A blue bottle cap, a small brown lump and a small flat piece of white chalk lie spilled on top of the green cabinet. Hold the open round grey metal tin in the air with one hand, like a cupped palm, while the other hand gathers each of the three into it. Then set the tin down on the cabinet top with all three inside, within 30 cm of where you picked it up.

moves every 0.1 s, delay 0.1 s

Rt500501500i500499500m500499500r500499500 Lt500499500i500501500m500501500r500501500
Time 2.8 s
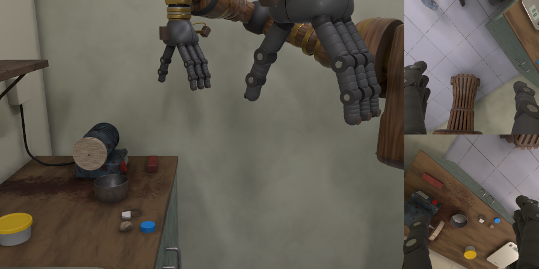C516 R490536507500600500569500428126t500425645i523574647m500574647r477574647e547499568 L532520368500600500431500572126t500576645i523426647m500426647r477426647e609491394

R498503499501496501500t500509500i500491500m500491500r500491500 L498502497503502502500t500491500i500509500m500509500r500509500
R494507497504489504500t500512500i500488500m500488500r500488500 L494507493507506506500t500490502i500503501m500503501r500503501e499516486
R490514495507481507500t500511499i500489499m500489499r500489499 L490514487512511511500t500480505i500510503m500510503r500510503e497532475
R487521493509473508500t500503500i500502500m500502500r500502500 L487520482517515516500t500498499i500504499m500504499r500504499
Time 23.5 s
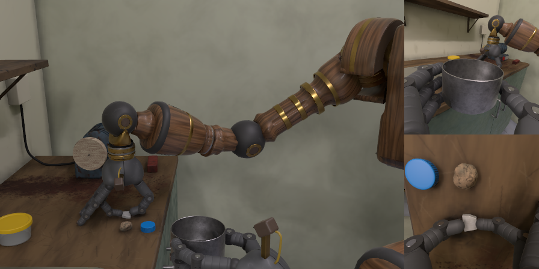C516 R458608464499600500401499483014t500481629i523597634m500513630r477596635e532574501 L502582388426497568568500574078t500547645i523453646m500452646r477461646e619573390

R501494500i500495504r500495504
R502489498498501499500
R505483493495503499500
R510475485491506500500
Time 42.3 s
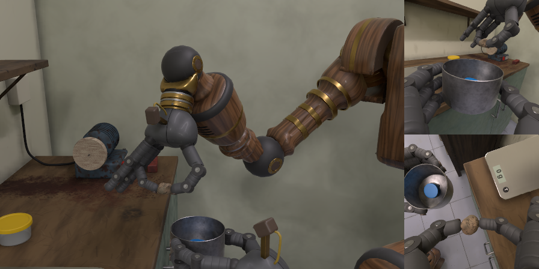C516 R489567405485585450404500529022t500478628i523591639m500517631r477592638e543579474 L502582388426497568568500574078t500547645i523453646m500452646r477461646e619573390

R525497463495500501500
R521509470
R516517477499500500500
R509520487
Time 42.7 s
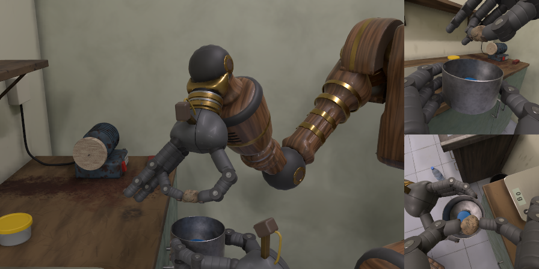C516 R499568390484581444404500528022t500478628i523590639m500517631r477592638e553582463 L502582387426497568568500574078t500547645i523453646m500452646r477461646e619573390

R503518496
R501510500
R500503501t500502500m500495498
Rt500501500m500498499
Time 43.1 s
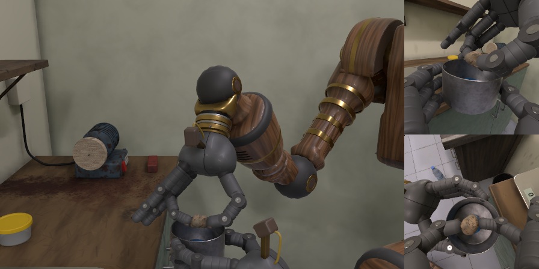C516 R501574388484581444404500528022t500478628i523590639m500517631r477592638e556585464 L502582388426497568568500574078t500547645i523453646m500452646r477461646e619573390

Rt500499500m500501500
Rt500498500m500502500
Rt500496500m500503500
Rt500495500i500502499m500507500r500501499
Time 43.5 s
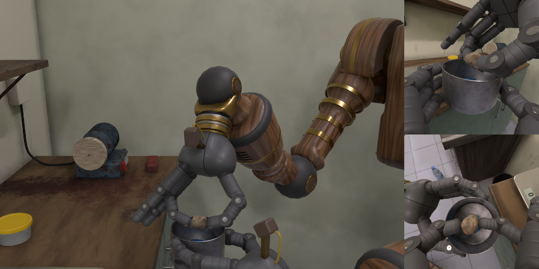C516 R500574388484581444404500528025t500476629i523590639m500519631r477592638e556585464 L502582388426497568568500574078t500547645i523453646m500452646r477461646e619573390

Rt500497500i500506495r500506496
Ri500509493r500507495
Rr500507494
Ri500506495r500505496
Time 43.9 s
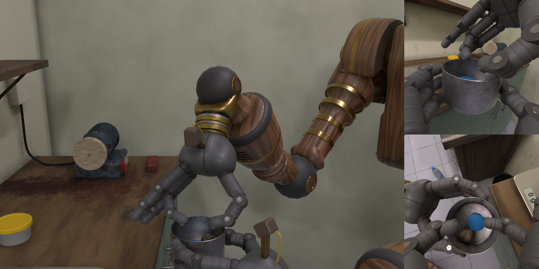C516 R500574388484581444404500528035t500473628i523597634m500525631r477597634e556585464 L502582388426497568568500574078t500547645i523453646m500452646r477461646e619573390

Ri500504496r500505496
hold
Ri500504497
Ri500502498
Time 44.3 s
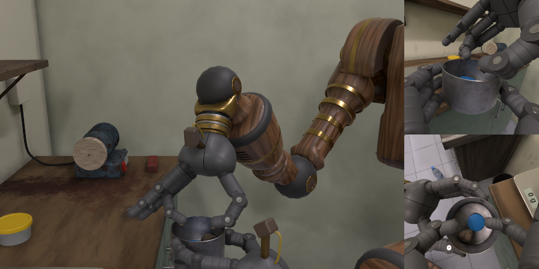C516 R500574388484581444404500528035t500473629i523600632m500525631r477602630e556585464 L502582388426497568568500574078t500547645i523453646m500452646r477461646e619573390

Ri500503497r500501499
R501498500
R501491500
R501483502r500502498
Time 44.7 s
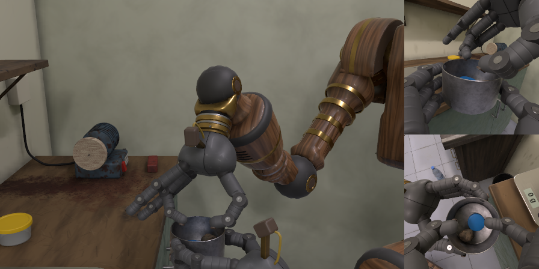C516 R501572388484581444404500528035t500473629i523602629m500525631r477601631e555584463 L502582388426497568568500574078t500547645i523453646m500452646r477461646e619573390

R503478509498500501500
R505478516496500501500
R505485518496500501500
R505493515496500501500
